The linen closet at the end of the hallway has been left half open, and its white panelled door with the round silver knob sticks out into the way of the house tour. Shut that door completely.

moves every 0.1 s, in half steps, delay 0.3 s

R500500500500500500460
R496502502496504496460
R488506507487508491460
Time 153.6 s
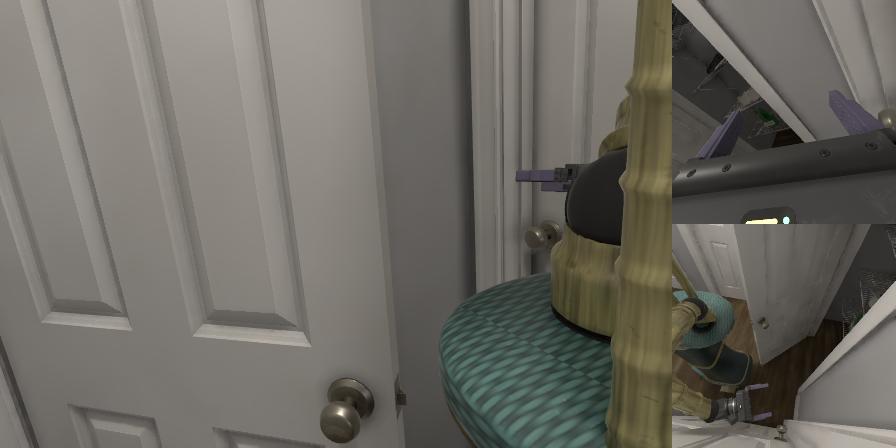C518 R588566498426507567564539567110e626490427

R483510511481514485460
R481514511479518481460
R481516509477518480460
R480516507474518478470
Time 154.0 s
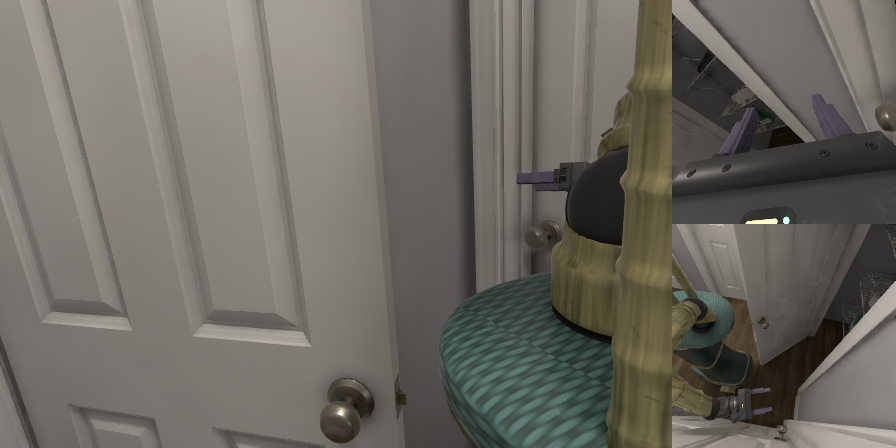C518 R586567499431517570570539559050e621485427

R482514503474520478500
R482512501475520480500
R484512497475520480500
R484510495477520480500
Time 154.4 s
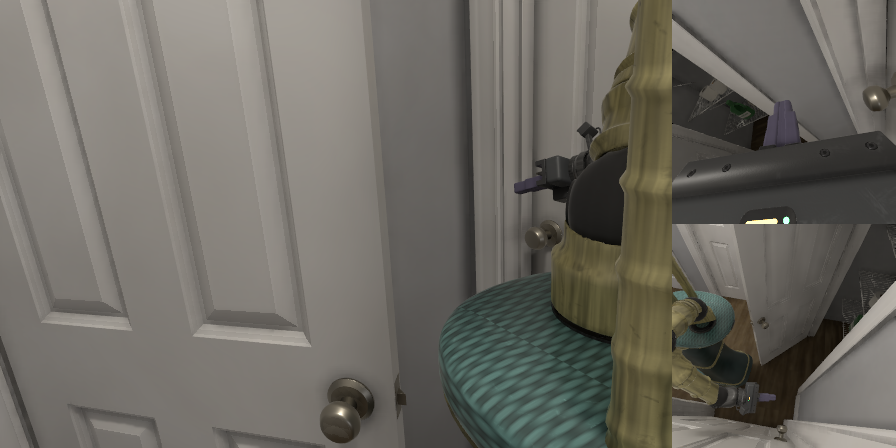C518 R582570501446540574584536541000e609475426

R485508489477520480500
R487506485474522478500
R489502481474522478500
R490498475477522480500
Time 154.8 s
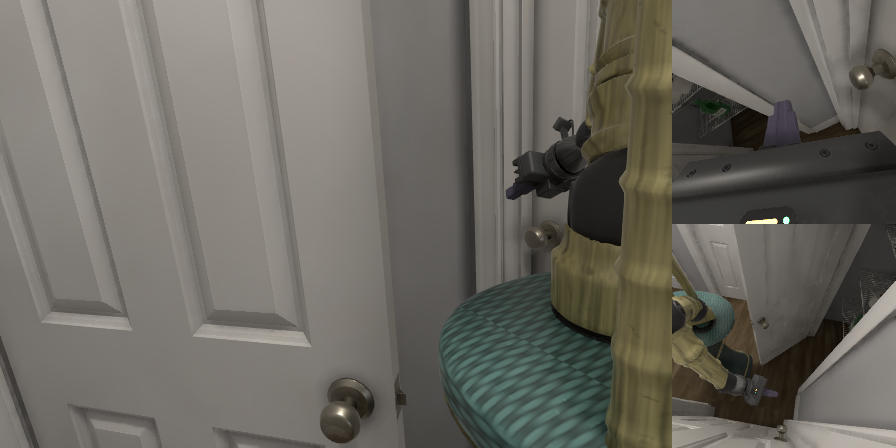C518 R579573500465560572593529522000e595467424

R492496468477522482500
R491494463477522482500
R495490454475522482500
R496484448475522484500
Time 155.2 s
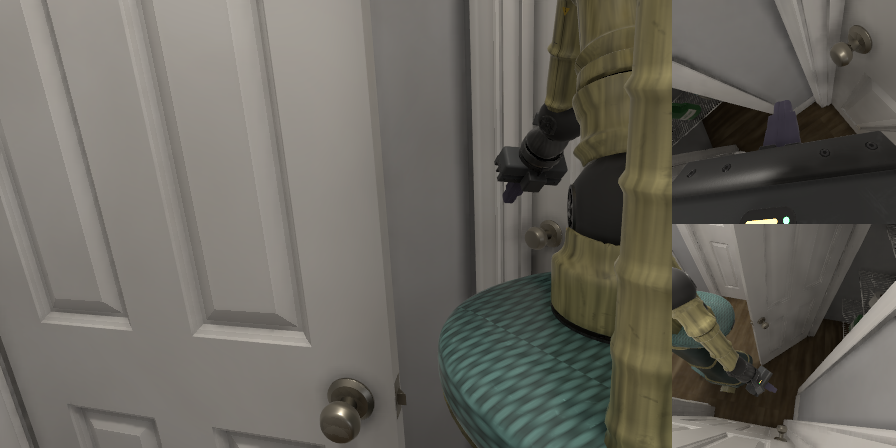C518 R576573494487576563599516501000e580459420

R500476440475524484500
R501472432475524486500
R501468424477526486500e456474441
R502462418477526486500e469476436
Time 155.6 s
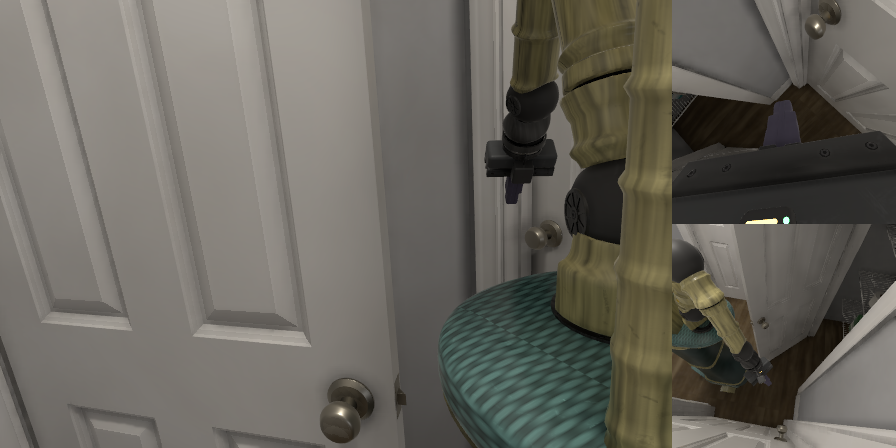C518 R576569483507587549598502482000e565453411

R502456412477526486500e481474427
R497452402477528488500
R497448398481528485500
R495446400485526485500
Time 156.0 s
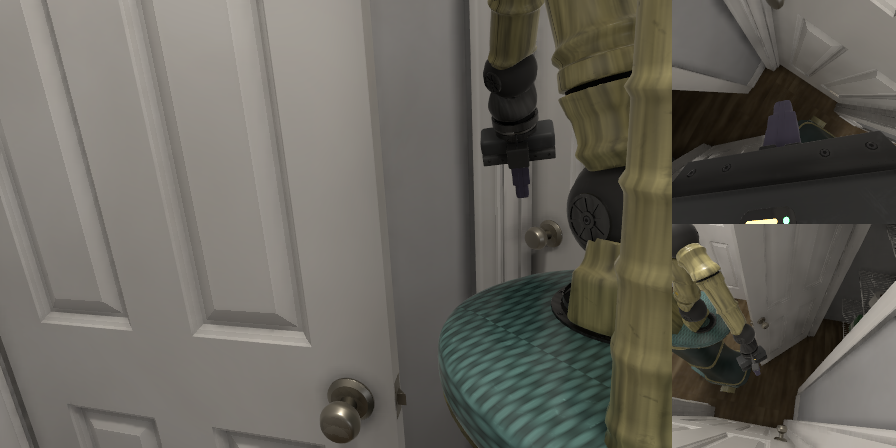C518 R576561465523592530593488465000e558448397

R491446400487524485500
R485446401491520485500
R479448403495516484500
R475450403499514484500
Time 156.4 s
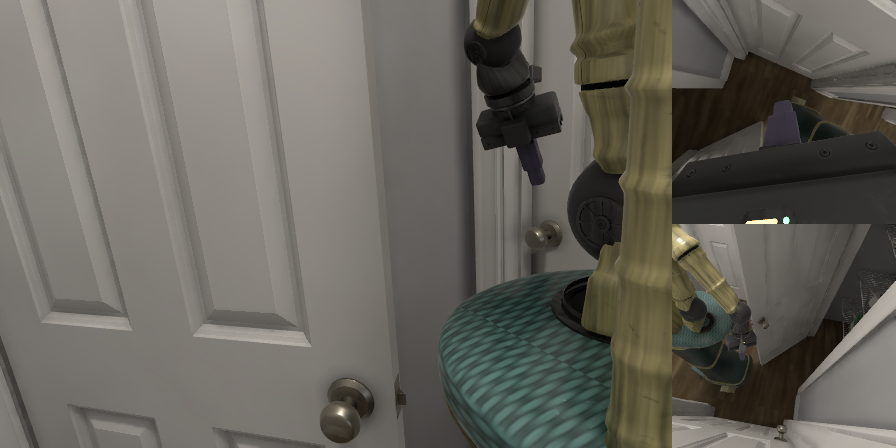C518 R574550443537592513582474449000e564443378

R471454404503510484500
R467456406507504483500
R464462412511498485500
R463472422513494487500
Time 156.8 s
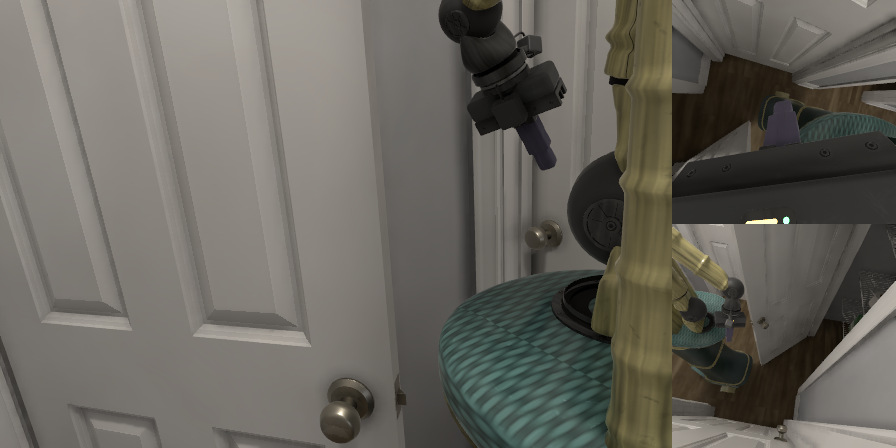C518 R569539421548587508573465442000e575443363

R461478433513492489500
R460482439513490489500
R460486443513490491500
R458488445516488493500
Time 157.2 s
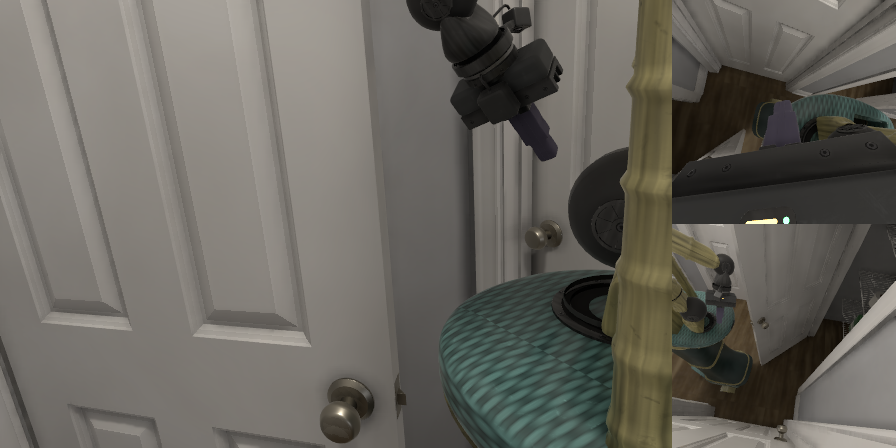C518 R561533403556581518572464441000e583444354

R446490448518486495500
R432494447520484499500
R418500452520482503500
R409506462519482509500
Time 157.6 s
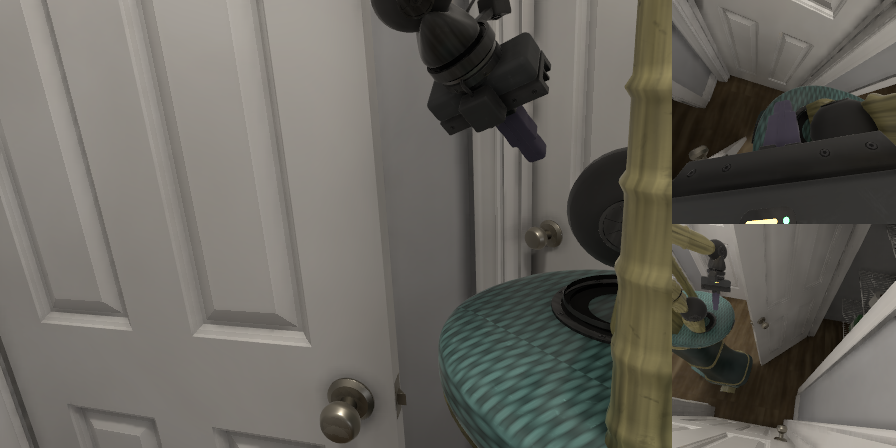C518 R552530390558575532575466443000e581444355

R402514475517484515500
R399520485517484519500
R395522495516484523500
R396524505512484525500
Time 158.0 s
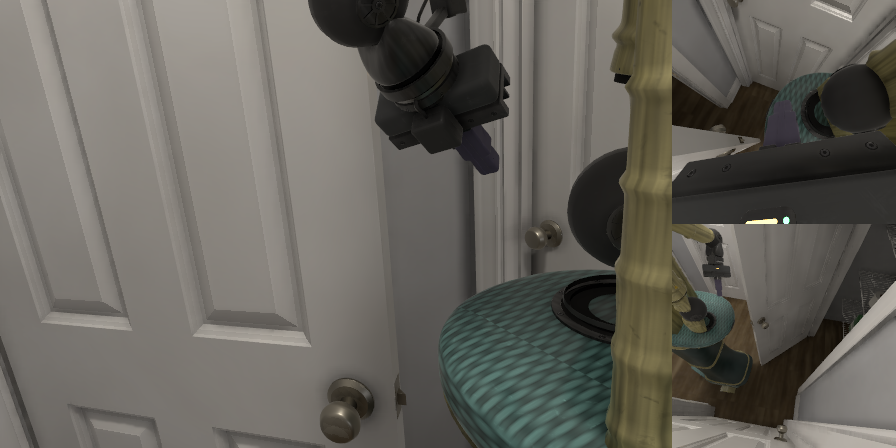C518 R534531381549571550583478449000e567442361

R401524515510484527500
R405524523510486527500
R414522528510488525500
R422520535510488523500
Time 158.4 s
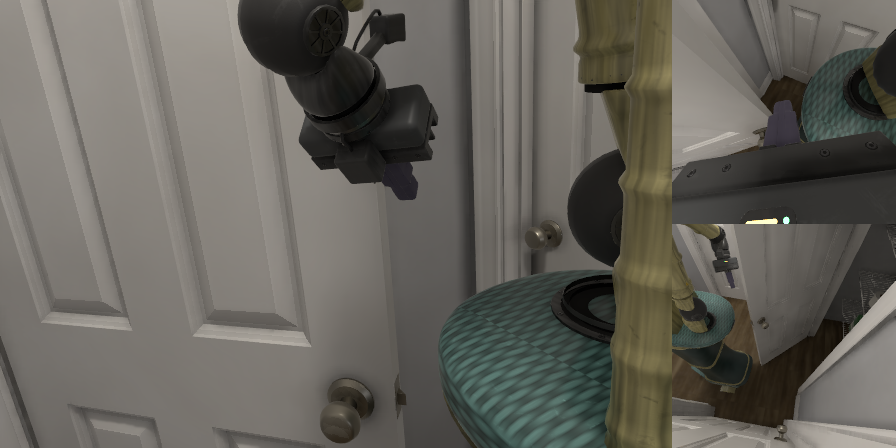C518 R512535382531573562590498457000e551444366

R436516535507490520500
R452512529505492516500
R469508518503494512500
R486504507
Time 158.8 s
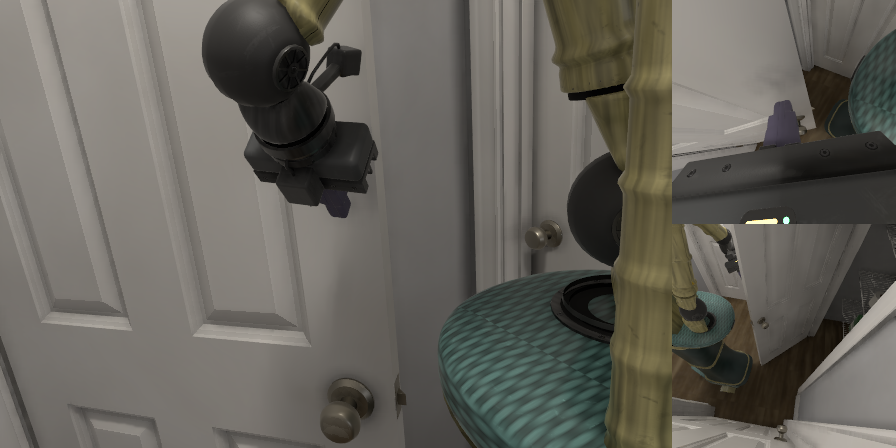C518 R495539388514572568592516465000e542446370

hold
hold
R505500512500498500500
R510500523500496500500
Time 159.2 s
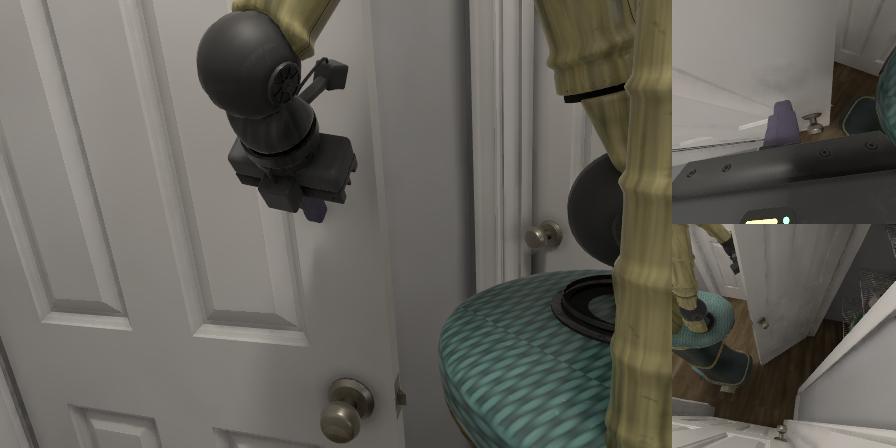C518 R491541390509571569592521467000e541446371

R512498531500494500500
R512498535500492498500
R513500543500492496500
R516500553498490494500
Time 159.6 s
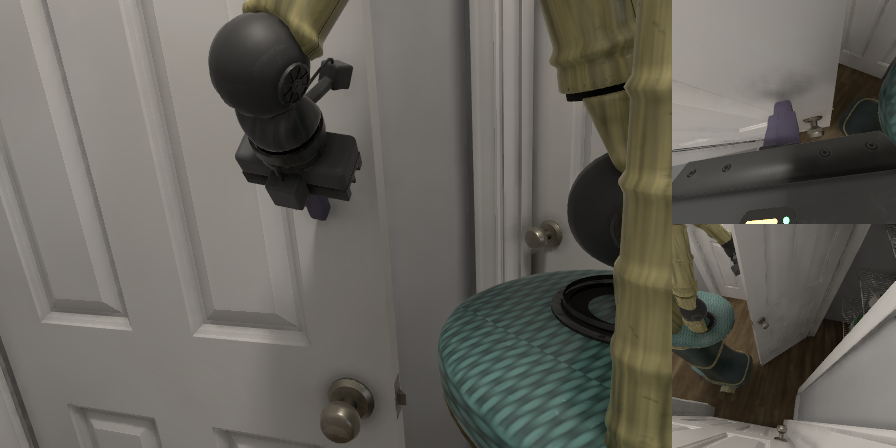C518 R493541394507572569593521470000e544445370

R519500569498488494500
R522500581497486492500
R520500591497484490500
R519498595499482490500
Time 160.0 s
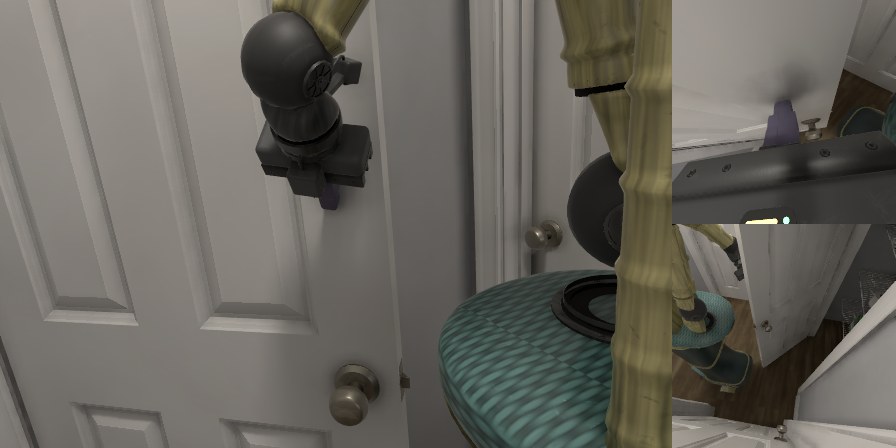C518 R496541406504572569596517477000e550444371

R515498595499482490500
R511500595499482488500
R507500598499482490500
R505500598499482490500
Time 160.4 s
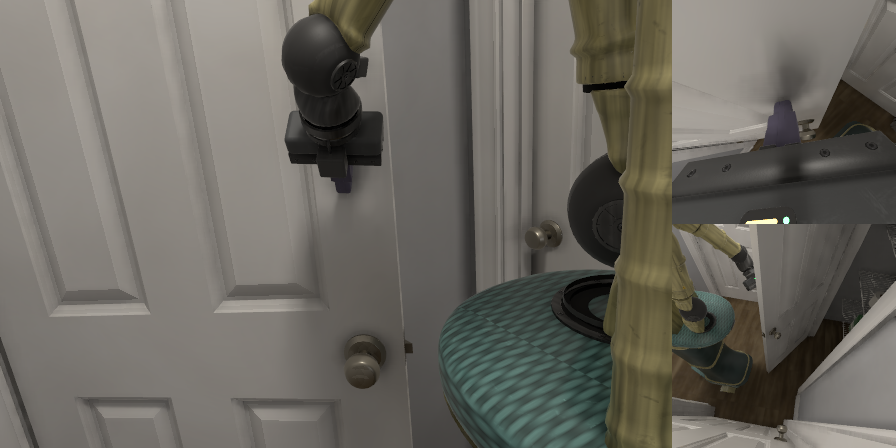C518 R500541427501573568599509489000e554443373

R501500598499482490500
R499498598501482490500
R495498599501482492500
R491500597501482492500
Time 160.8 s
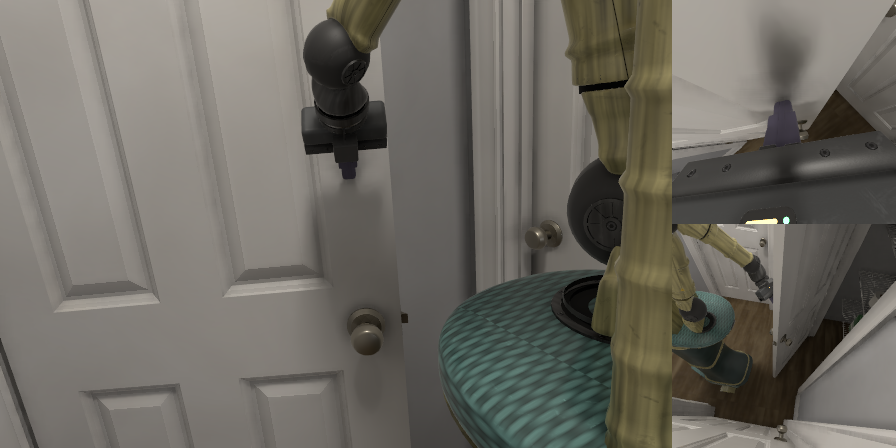C518 R501541448498574568600501503000e552445380

R487500595501482492500
R484498589502484494500
R484498585504484494500
R483498579504486496500
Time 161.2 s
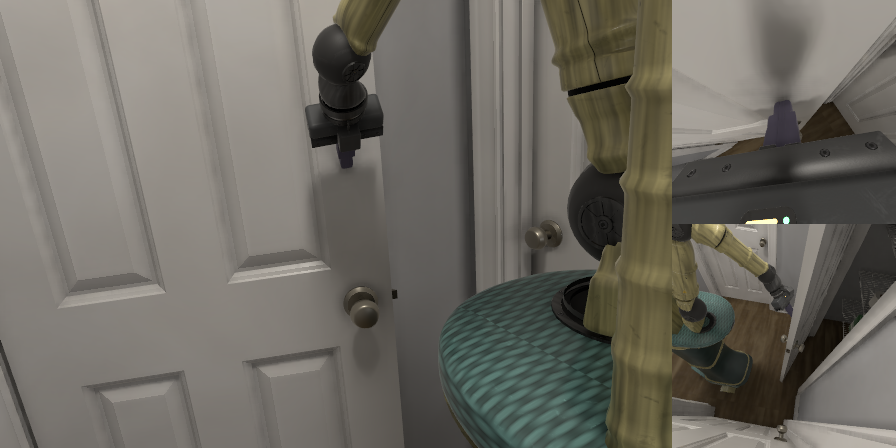C518 R499541470494573568598493516000e548448391

R481500571502486496500
R481500568502488496500
R482498561502488496500
R482498555502488498500
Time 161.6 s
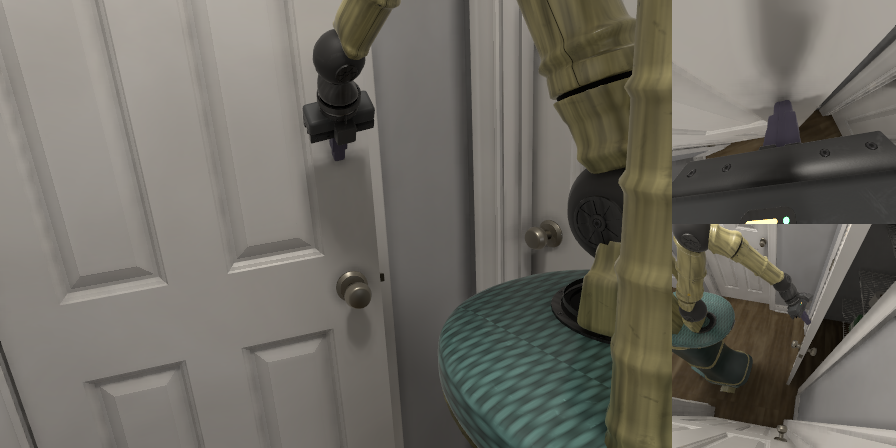C518 R495541487489573568596489527000e545452402

R483498549502490498500
R485500543502492498500
R485500537502492500500
R486498531500494500500
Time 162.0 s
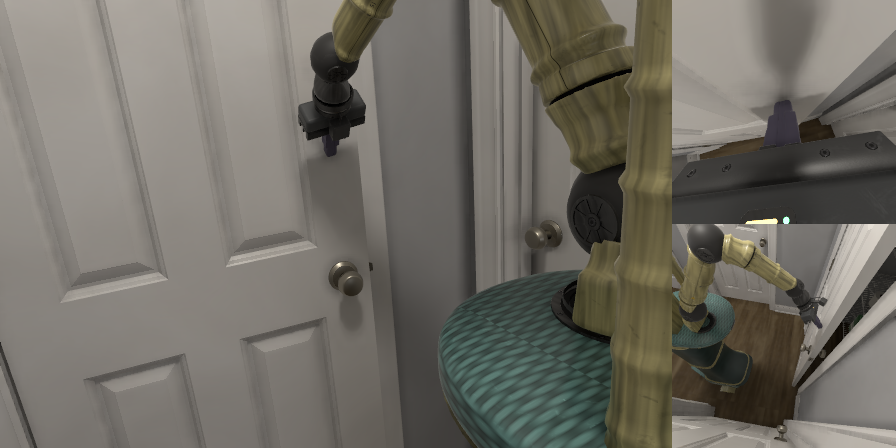C518 R491541500486573567593486535000e544457411

R490498527500496498500
R492498523502496498500
R491500519502496500500
R491498517500496500500
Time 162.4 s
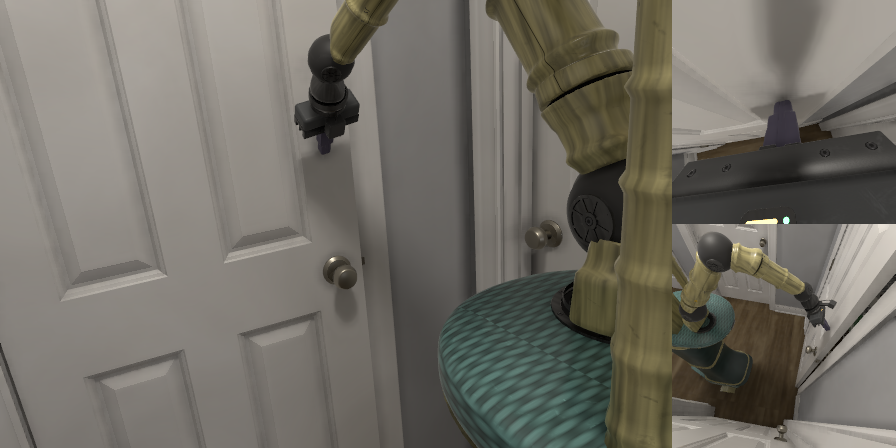C518 R488540507484573567591485539000e544460417

R491500517500496500500
R491500519500496500500
R490500525502496500500
R488500527502496500500
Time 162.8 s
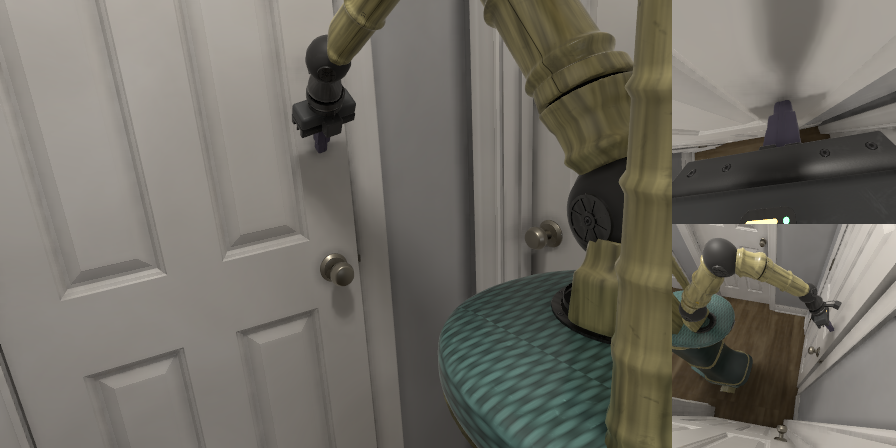C518 R486541510482573566590484542000e544463421

R488500523
R491500519502498500500
R493500513502496500500
R495498512
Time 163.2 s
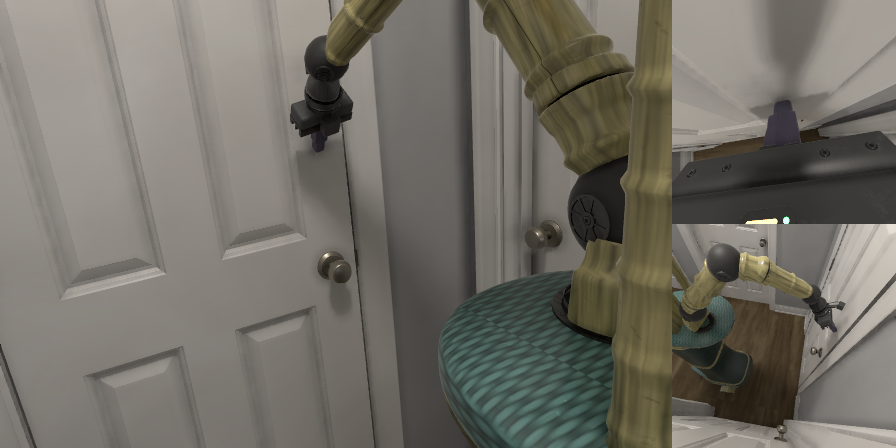C518 R484541515481572566589484544000e544465424

R495498512
R495500510
R495500512
hold
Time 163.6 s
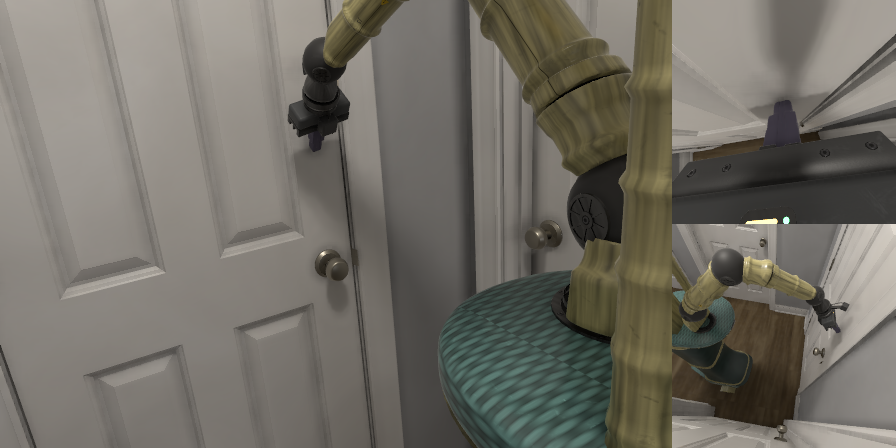C518 R483541517480572566588483545000e544467426

hold
R502498496
R512498477502498502540
R526494446500500500540
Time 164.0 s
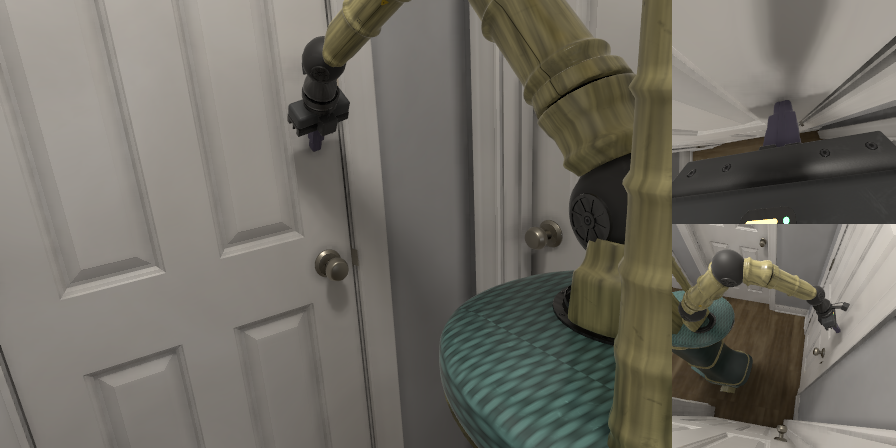C518 R483541517480573566588483545000e544467427

R537484425500500500540
R539480421500500500540
R539478423500500500540
R539472427500500500540
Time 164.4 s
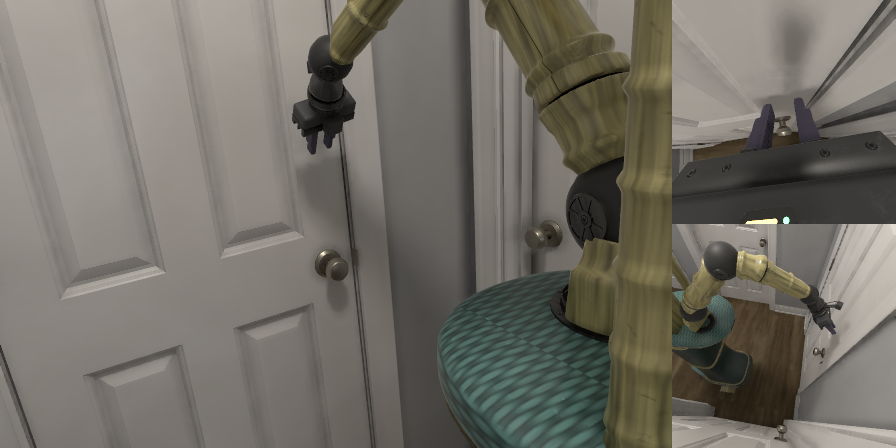C518 R488539507480572566588483545045e546460418

R537468429498500500524
R528472444
R519480463
R509492481
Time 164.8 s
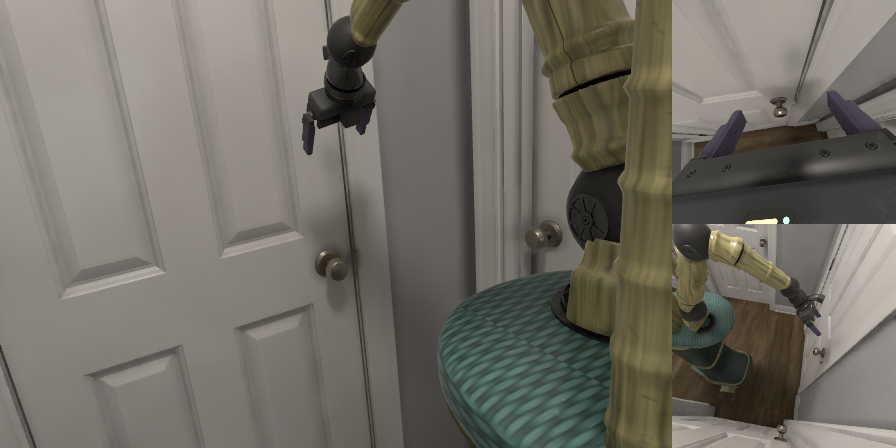C518 R496533491479572566588484545110e553450402

R504498494500500498500
hold
hold
hold
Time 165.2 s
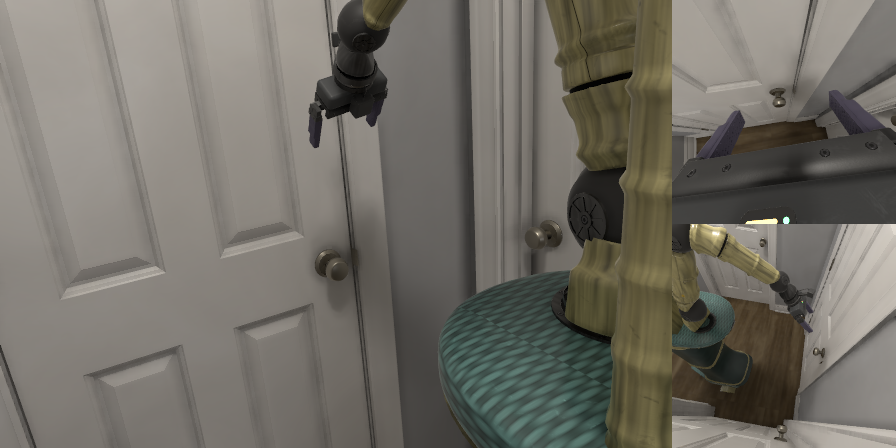C518 R499531486479572566587483546110e555448396

hold
hold
hold
hold
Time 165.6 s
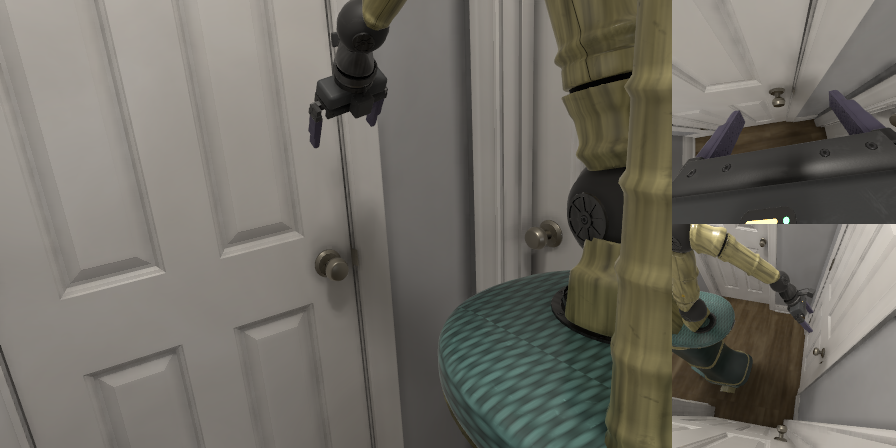C518 R499531486480572566587483545110e555448396

hold
hold
hold
hold
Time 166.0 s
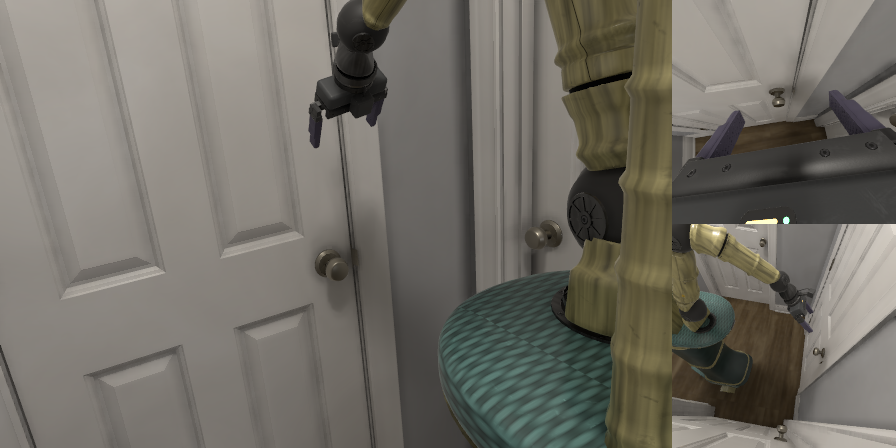C518 R499531486480572566587483545110e555448396

done
